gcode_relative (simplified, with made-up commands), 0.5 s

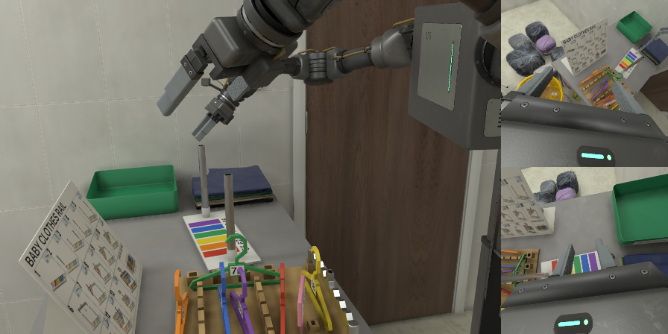R 699 -334 1145, 68 22 -70, 30 -95 -1, 40. L 592 447 1380, 58 -49 -64, -64 -77 0, 110. Base. Camera 531 1040 1472, 1 -95 -30, -100 0 -3

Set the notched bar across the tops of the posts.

T1 G91 G1 X0.4 Y1.3 Z0.8
T2 G91 G1 X-0.6 Y1.9 Z0.1
M100 (base) -0.3 0.0 13.3
